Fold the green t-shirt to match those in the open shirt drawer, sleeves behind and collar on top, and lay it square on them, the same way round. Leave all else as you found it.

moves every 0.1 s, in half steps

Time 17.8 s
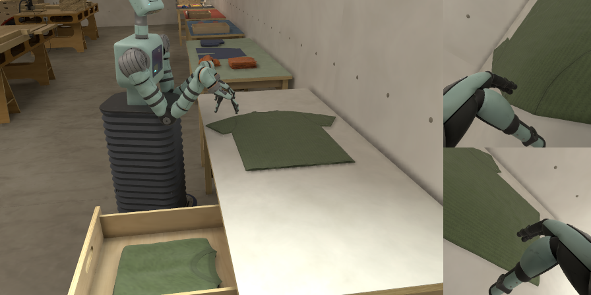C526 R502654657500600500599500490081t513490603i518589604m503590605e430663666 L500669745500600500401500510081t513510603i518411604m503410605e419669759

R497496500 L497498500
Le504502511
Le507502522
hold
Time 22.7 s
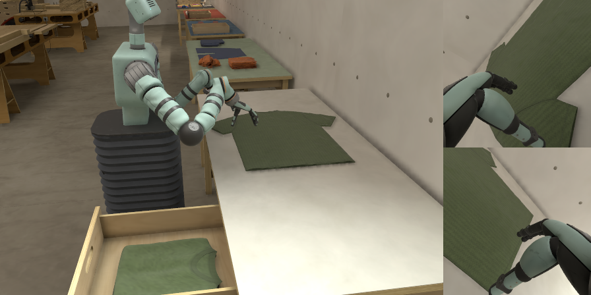C526 R521654617500600499599500512081t513490603i518589604m503590605e470635550 L499669702500600500401500488081t513510603i518411604m503410605e418669701

R492494491500502503500e524406453
R475488458498510509500e499426452
R459484431494516516500
R454482421493518518500
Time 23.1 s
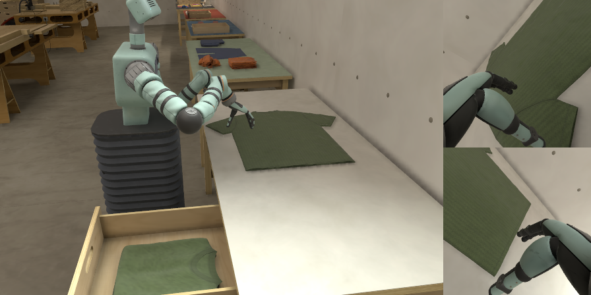C526 R515652606492600497600508503081t513490603i518589604m503590605e470618539 L499669702500600500401500488081t513510603i518411604m503410605e418669701

R452482420490518518500
R454482421490518518500
R454484421490520518500
R454484421490520518500
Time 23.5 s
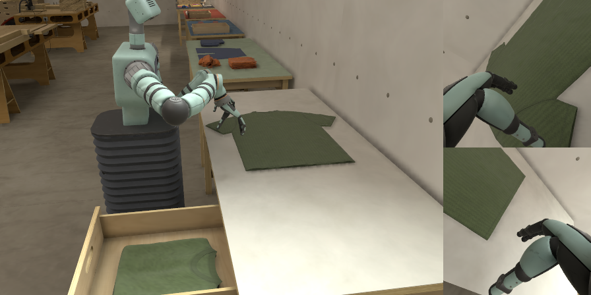C526 R505649588479597493597520488081t513490603i518589604m503590605e460604528 L499669702500600500401500488081t513510603i518411604m503410605e418669701

R454484421492520519500
R452484420492518519500
R454482419490518518500
R454482419490520518500
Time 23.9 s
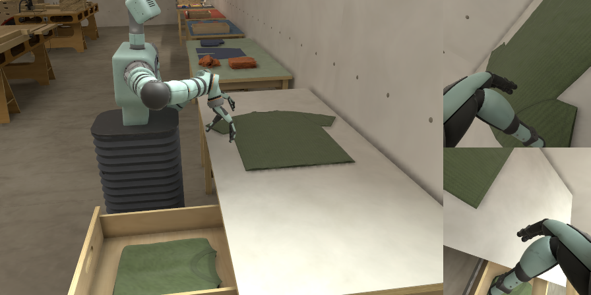C526 R494646570464593491591532472081t513490603i518589604m503590605e447588521 L499669702500600500401500488081t513510603i518411604m503410605e418669701

R452484420490520518500
R454484421490518518500
R454484421490518518500
R454484421490518518500
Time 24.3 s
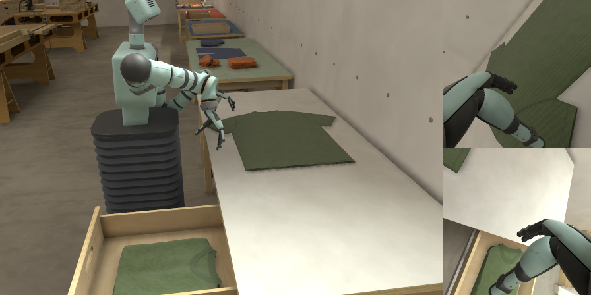C526 R485644554452588491582540459081t513490603i518589604m503590605e434567522 L499669702500600500401500488081t513510603i518411604m503410605e418669701

R452484420490518518500
R454484419490520518500
R452484420490520518500
R454484421491518516500
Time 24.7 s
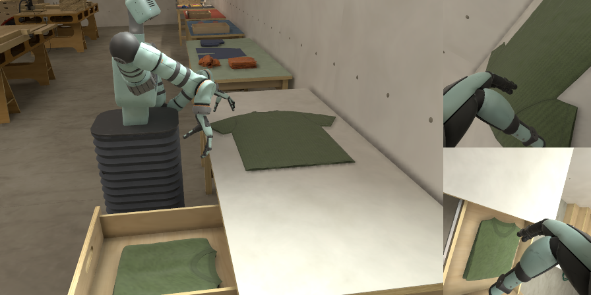C526 R473640534439579494567548443081t513490603i518589604m503590605e426553529 L499669702500600500401500488081t513510603i518411604m503410605e418669701

R459486431493516515500
R476490461
R492494491497502503500
hold
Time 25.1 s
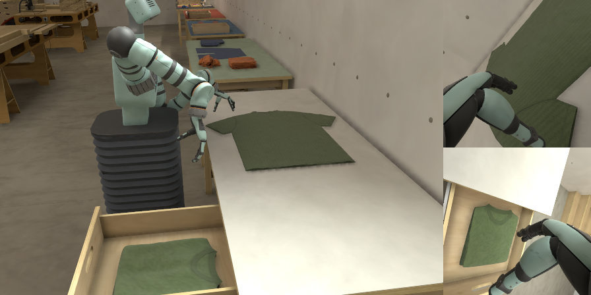C526 R469639527434575496561550439081t513490603i518589604m503590605e424549531 L499669702500600500401500488081t513510603i518411604m503410605e418669701

hold
hold
hold
R496496505
R496494505
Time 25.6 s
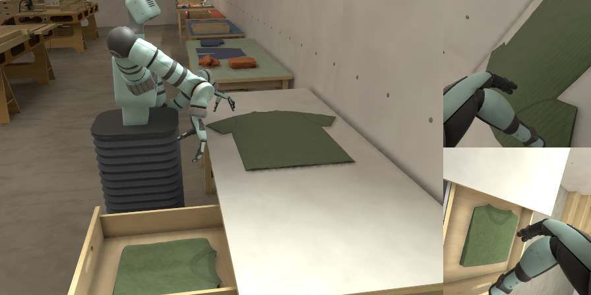C526 R469639527434575496561550439081t513490603i518589604m503590605e424549531 L499669702500600500401500488081t513510603i518411604m503410605e418669701

hold
hold
R519510530502492491500t500501500i500499500m500499500 L492500506t500499500i500501500m500501500
R542524556506484484500t500505501i500497501m500498500 L487504510t500495501i500503501m500502500e488506521
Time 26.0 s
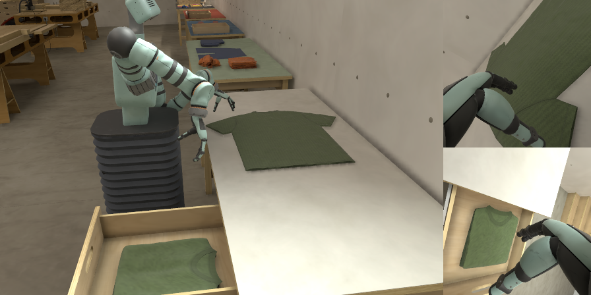C526 R471640530436577495564549440081t513490603i518589604m503589605e425550530 L498669702500600500401500488081t513510603i518411604m503411605e417669701

R549530565507480482500t500518504i500489503m500493501 L485506511t500482504i500511503m500507501e484506531
R550530568507480482500t500503501i500497501m500498500 L484506513t500497501i500503501m500503500e484504528
R550530568507482480500t500501500 L484506513t500498500i500501500m500499500e482504527
R549530565507482480500t500504500i500498500m500501500 L484506513t500496500i500502500m500499500e482504527
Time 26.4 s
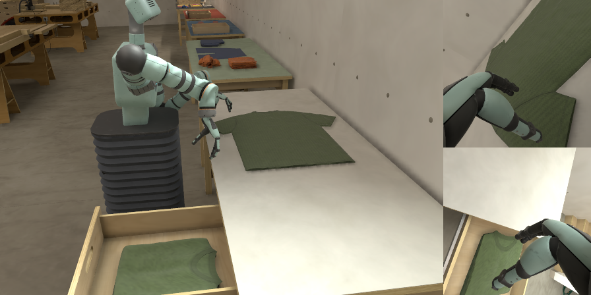C526 R482647544448585490578542453074t513498605i518583606m503586606e432563524 L495671705500600500401500487074t513502606i518417606m503414606e414670708

R548528567508480481500t500499500i500499500 L485506511t500502500i500500499e484502528
R550530568508480481500t500509501i500494501m500495500 L485506511t500492501i500506501m500505500e484502528
R550530568507480480500t500497499i500501499m500499500 L484506513t500503499i500499500m500501500e481502529
R549530565507480480500t500499499i500499499m500496500 L484506513t500500499i500502500m500504500e481500529
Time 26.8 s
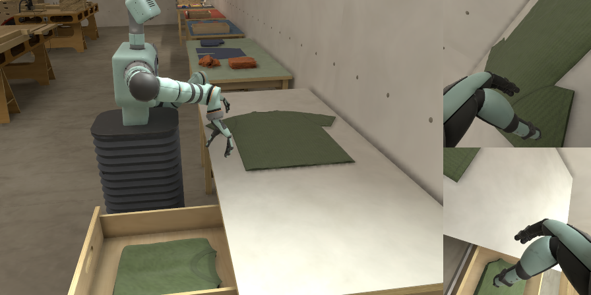C526 R494655558462592488589532468066t513503606i518579606m503584606e441583519 L492673707500600500401500488067t513498606i518420606m503416606e410671714

R548530567507480480500m500500499 L484506513i500501499m500504500e483498530
R548530567507480480500t500506501i500496501m500496500 L485506511t500499499e483498530
R549530565508480481500t500499500i500499500m500499500 L485506511i500502499m500504499e483498530
R549530565508480481500t500501499i500497499m500495500 L482506511t500492501i500504501m500503500e481498529
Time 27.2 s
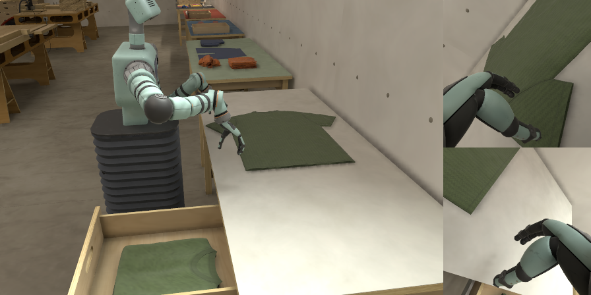C526 R506662572477597489596521483065t513502606i518578606m504581605e449602522 L489675709500600500401500487065t513499605i518422605m504420605e406670721

R548530567507482480500i500499499m500495500 L482506511t501478499i500514500m500508499e480498520
R548532564507482480500i500497500m500495500 L485508511500498500500t500497500i500503500m500504500e480498514
R546542554509482484500t500503500i500497500m500495500e522558529 L486520514t500496500i500503500m500503500
R541554548509484489500t500508500i500493500m500498500 L484530515t499507499i500497499m500502500
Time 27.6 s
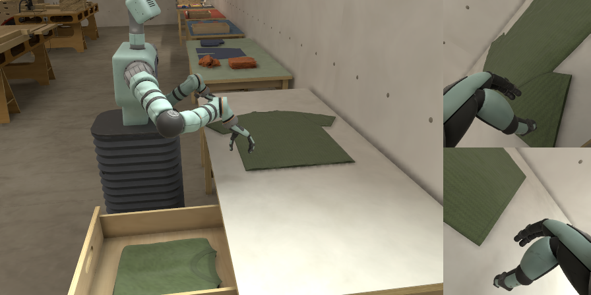C526 R518671586491599492600509497061t513502604i518575605m504576605e456617528 L486678712500600500401500487049t513489605i518429606m504426605e401670725

R539558544508484491500t500502500i500499500m500498500 L484534515
R538558542508484491500t500504500i500496500m500495500 L484534515t500501499i500501499m500503500
R538558542508484491500t500506500i500495500m500497500 L484536515t500497500i500502500m500501500
R537554540508486491500t501519498i500486499m500494499 L486534514t500491500i500505500m500502500
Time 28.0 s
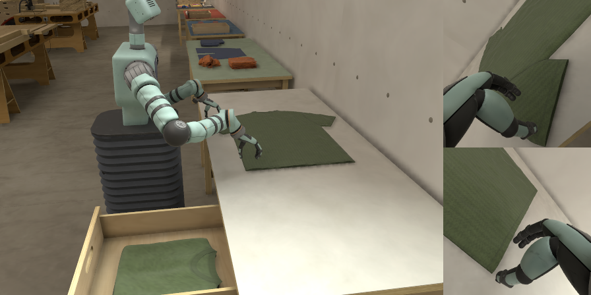C526 R527684596498600498600502509050t513508605i518570605m504571605e459629536 L483686715500600500401500487049t513491604i518429605m504429605e393668730

R522532524t500501500i500499500m500499500 L489518509t500500501i500501500
R505510507501496498500i500504500m500499500 Lt500502500
Lt500504500
Ri500503500
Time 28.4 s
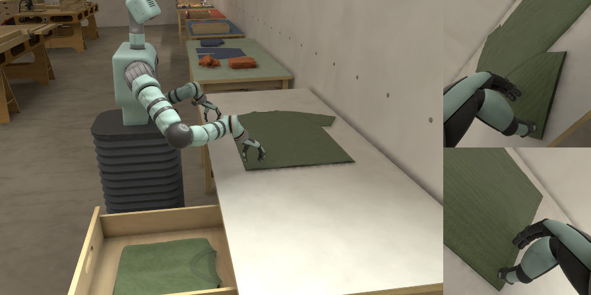C526 R530688599500600500599500513046t513510605i518569605m504570605e460632539 L482689716500600500401500487047t513490605i518431605m504430605e391667731

Rt500499500
hold
hold
R500496500 L497496500
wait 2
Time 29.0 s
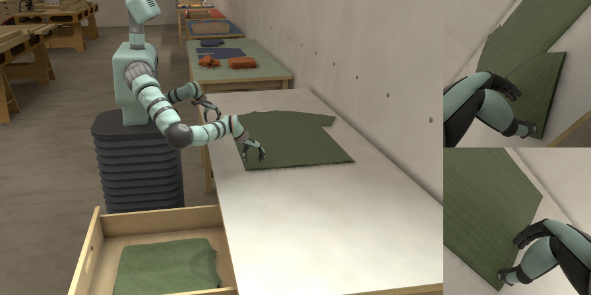C526 R530688599500600500599500514048t513509605i518570605m504570605e460632539 L482689716500600500401500487048t513491604i518431605m504430605e391667731

hold
R499508502 L502506504
R500516503 L504516508
R500520503 L505520510
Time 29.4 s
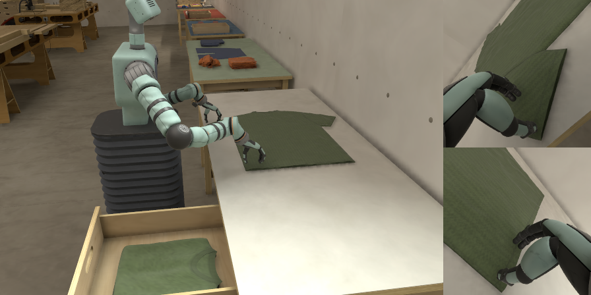C526 R531691599500600500599500514048t513509605i518570605m504570605e460633539 L483691717500600500401500487048t513491604i518431605m504430605e391667731

R502520501 L506520508
R500514503 L503514505
R499508502 L499508502
R497504500 L497504500
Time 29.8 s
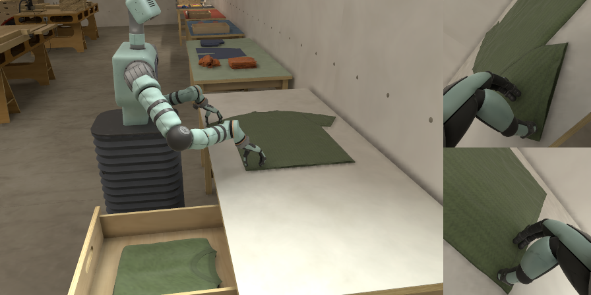C526 R531694599500600500599500514048t513509605i518570605m504570605e460635541 L484694718500600500401500487048t513491604i518431605m504430605e391667732

R497504500 L497504500
R497504500 L497506500
R500504500 L499506502
R500502500
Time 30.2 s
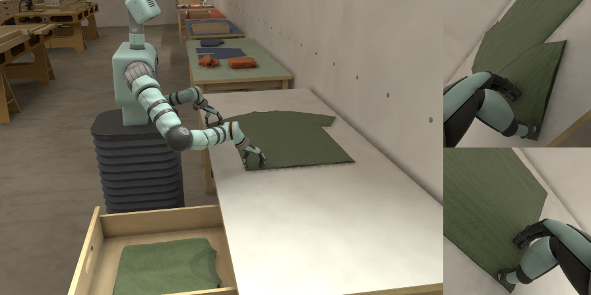C526 R531696599500600500599500514048t513509605i518570605m504570605e460636541 L484696718500600500401500487048t513491604i518431605m504430605e390667733

hold
hold
Rt500504500i500497500m500499500 Lt500496500i500503500m500501500
Rt501513499i500492500m500496500 L498500499t501487499i500508500m500504500
R497500500t501522496i500486498m500493499 Lt501478496i500514498m500507499
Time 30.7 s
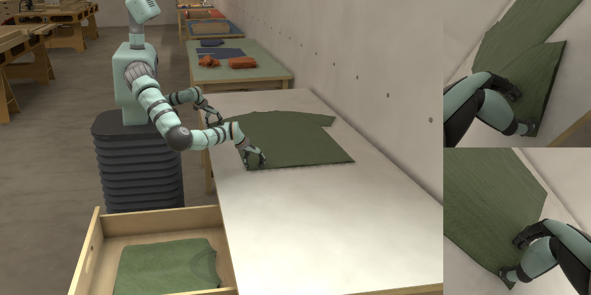C526 R531696599500600500599500514042t513513605i518567605m504568605e460636541 L484696718500600500401500487043t513488604i518433605m504431605e390667733

Rt501520496i500486498m500492499 Lt501479496i500513498m500508499
Rt500510498i500491499m500493500 L499500502t500489498i500508499m500506500
Rt500501500m500495500 Lt500499500m500505500
Rt500496501i500500501m500498500 Lt500504502i500500501m500502501
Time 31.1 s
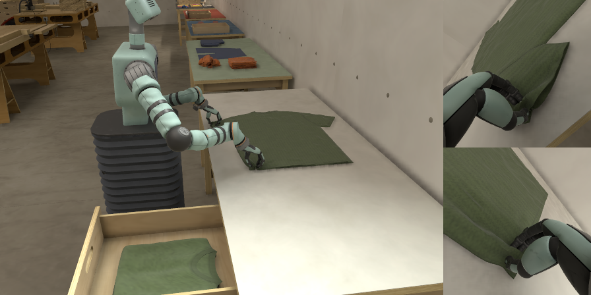C526 R531696599500600500599500514015t513529602i518555604m504559604e460636541 L484696718500600500401500487016t513470602i518445604m504439604e390667733

Rt500491502i500504501m500502501 L497500500t499509502i500495501m500499500
Rt499486502i500509501m500506501 Lt499514503i500491502m500496501
Rt499486502i500510501m500506501 Lt499514502i500490501m500495501
Ri500509500m500506500 Lt500513501i500491501
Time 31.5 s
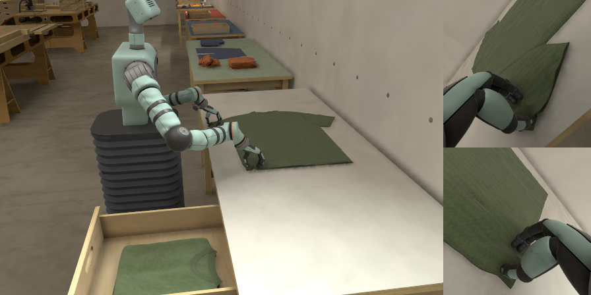C526 R531696599500600500599500514034t513516604i518562605m504564605e460636541 L483696718500600500401500487033t512482604i518437605m504436605e390667733

Ri500507500m500505500 Lt500510500i500493500m500497500
Ri500506500 Lt500508500i500495500
Li500496500m500498500
Rt500503500i500500501 Lt500496500i500501500m500501500
Rt501512499i500493500m500497500 Lt501483498i500509499m500505500
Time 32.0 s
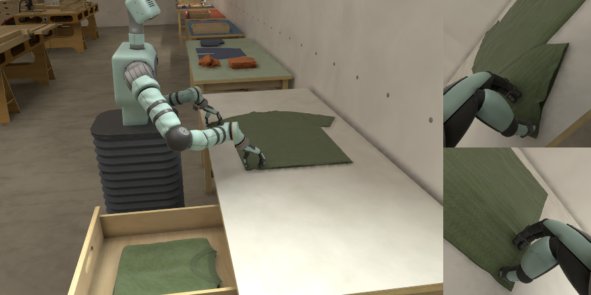C526 R531696599500600500599500514041t512513604i518567605m504567605e460636541 L483696718500600500401500487043t512489604i518433605m504434605e390667733

Rt502523495i500486498m500493499 Lt503470493i500518497m500509499
Rt503530490i499479495m500489498 Lt504464487i499523494m500512497
R499500502t502525490i499482495m500489498 Lt503475490i499518495m500511497
Rt501510497i500491498m500493499 Lt500492498i500507498m500507499
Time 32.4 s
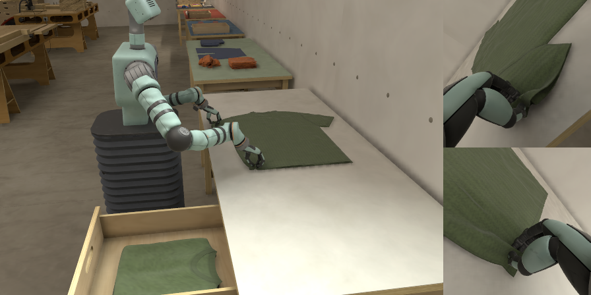C526 R531697599500600500599500514003t514538599i517551603m504557603e460636541 L484697718500600500401500487001t514461598i517449603m504445602e390667733

Rt500499502i500498501m500498501 Lt500501502i500503500m500502501
Rt499497502i500499500 Lt500503502i500503500m500499501
Rt499491503i500502501m500502501 Lt499509503i500498500m500497501
Rt499485503i501507501m500503501 Lt499515504i500493502m500495502
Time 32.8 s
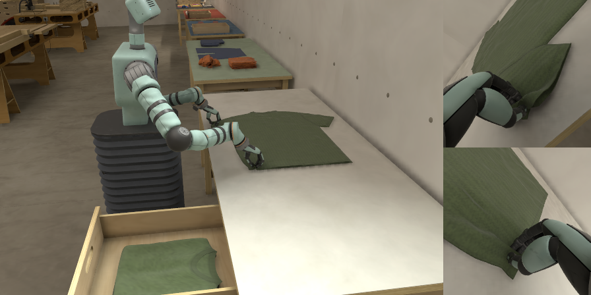C526 R531696599500600500599500514006t514535601i517551603m504556604e460636541 L483696718500600500401500487005t514465601i517449603m504446603e390667733

Rt499484504i501508502m500504502 Lt499516504i500491502m500494502
Rt499488502i501508501m500504501 Lt499513503i500491502m500494502
Rt499493501i500507501m500503501 Lt499510501i501493501
Rt500495501m499503501 Lt500508501i501495501m500497501
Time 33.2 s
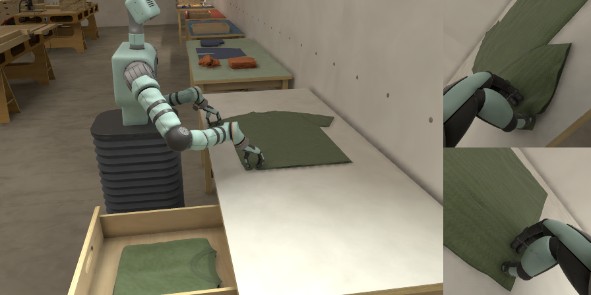C526 R531696599500600500599500514025t513521604i518558605m504559605e460636541 L483696718500600500401500487024t513478604i517441605m504441605e390667733

Ri500504501 Lt500507500
Rt500503500i500501500m499500500 Lt500503500i500500501m499500500
Rt501512497i500494499m500497499 Lt501493499i500504499m500502499
Rt502519494i500489497m501494498 Lt501482496i499510497m500505498
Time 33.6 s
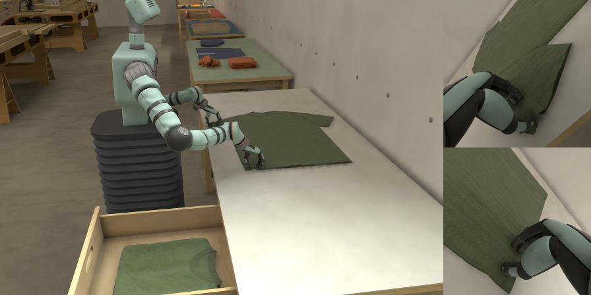C526 R531696599500600500599500514024t513522604i518559605m503560605e460636541 L483696718500600500401500487030t512483604i518440606m503440605e390667733

Rt502519494i500488497m501494498 Lt503473492i499516495m500508498
Rt501511497i500493498 Lt503474491i499515495m500508498
Rt500501500i500498500m500498500 Lt501487496i500508498m500505499
Lt500495499i500504499m500502500
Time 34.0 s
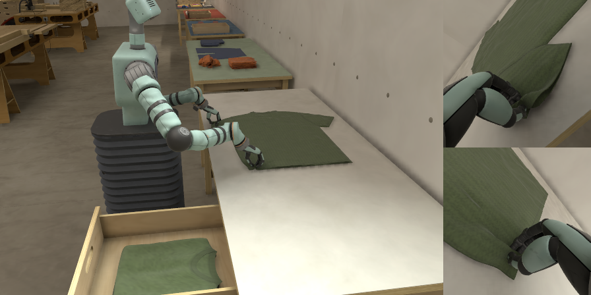C526 R531696599500600500599500514004t514536601i518551603m504555603e460636541 L484696718500600500401500487001t514463600i517450603m503448603e390667733

Rt499499501 Lt500498500i500503500m500501501
Rt500501500m500498500 Lt500500501
Rt501509497i499494498m500495499 Lt500502501i500502500
Rt501514494i499490497m500494498 Lt500499500i500503500
Rt503522488i499484494m500491497 Lt500495498i500505499m500503500
Rt503523487i500483493m500491497 Lt501491497i500507498m500504499
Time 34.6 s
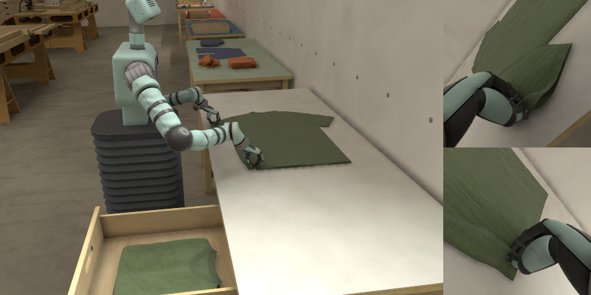C526 R531696599500600500599500514001t514537601i517549603m504551603e460636541 L484696718500600500401500487002t514465602i517451604m503449604e390667733

Rt503525485i500482491m500490496 Lt502482491i500514494m500507497
Rt503526484i498481491m500490496 Lt503475486i499518491m500509496
Rm500489495 Lt503474484i499520490m501509496
Rt503526484i497480491m501489496 Lt503474484
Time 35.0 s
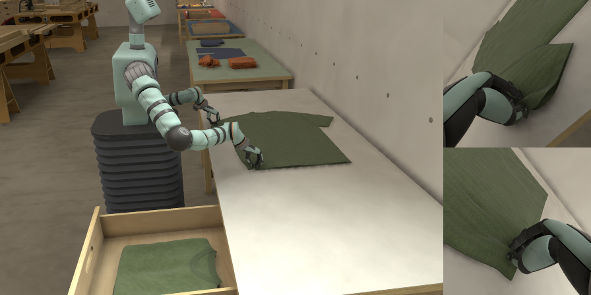C526 R531696599500600500599500514000t515537601i519549604m503550604e460636541 L484696718500600500401500487000t514463602i520452604m503453603e390667733

Lt503473484i497520490m501508497
Rt503527483 Li498521490
Rt503528483i497479490m500489495 Lt504473483i499522489m500509496
hold
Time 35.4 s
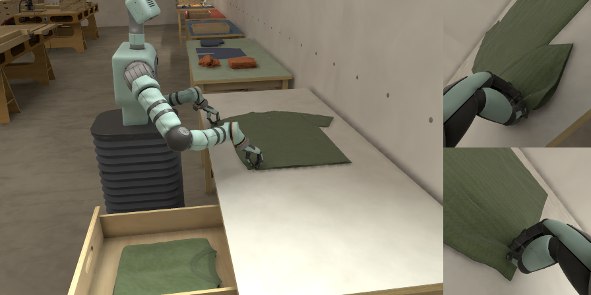C526 R531696599500600500599500514000t514537602i518549604m503549604e460636541 L484696718500600500401500487000t514463602i518451604m504453603e390667733

Rm500489495 Lt504472483
Rt504529483i499478489m501489495
Li499523489
Rt504529482
Rm502488495 Lm501510496
Ri499477488m502488494 Li499523488
L499500502t505471482
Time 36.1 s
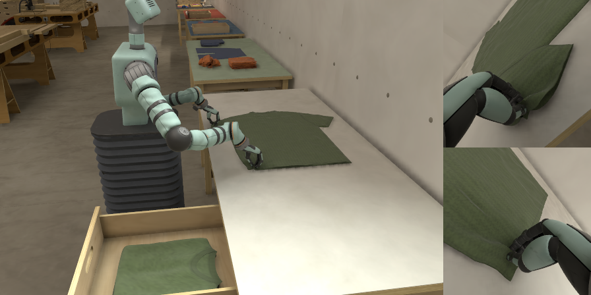C526 R531696599500600500599500514000t514537602i517549605m504549605e460636541 L484696718500600500401500487000t513463602i517451605m504453604e390667733

R496494499 L496494502i499523488
R493486499m500488494 L493488499
R493482499 L491482498
R490480499 L490480499
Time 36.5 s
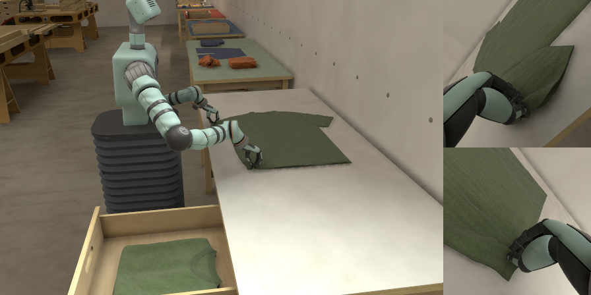C526 R530695599500600500599500514000t514537602i517549605m504549605e459635540 L483695718500600500401500487000t514463602i518451605m505453604e389667732

R486482498 L487484500
R484484500 L483486499
R484484500 L483486499
R484484497 L486486498
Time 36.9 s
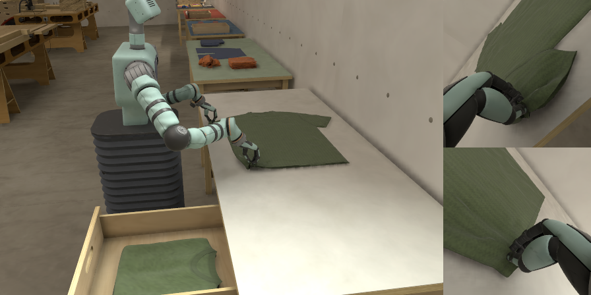C526 R527691599500600500599500514000t514537602i517549605m504549605e458634538 L480691717500600500401500487000t514463602i518451605m505453604e387666732

R484486497 L484486497
R484486500 L484486497
R490490499 L490490499
R496496499
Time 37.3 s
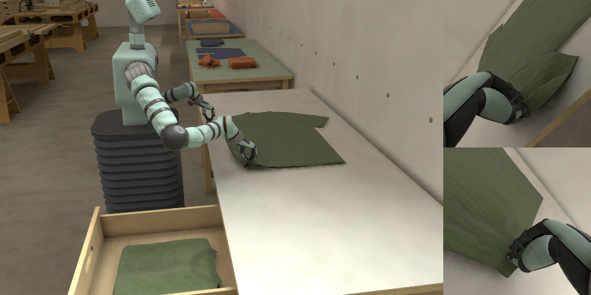C526 R525689598500600500599500514000t514537602i517549605m504549605e457632537 L477689717500600500401500487000t514463602i518451605m505453604e385666731

hold
L499498502
hold
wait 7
B499500500
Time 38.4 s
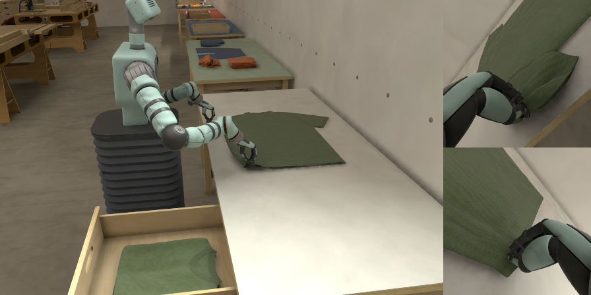C526 R525689598500600500599500514000t514537602i517549605m504549605e457632537 L477689717500600500401500487000t514463602i518451605m505453604e385666731

B492500500
B478500500
B463500500
Li498524488 B452500501
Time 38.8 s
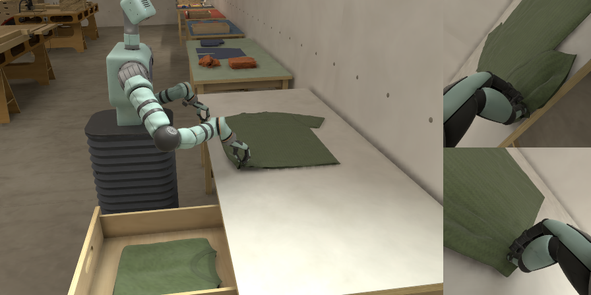C526 R514690597499600500599501514000t514537602i517549605m504549605e447632535 L466689716499600500401499487000t514463602i518451605m505453604e376666730

B446500501
Lm499511495 B445500500
Lt504470481 B448500500
B457500500
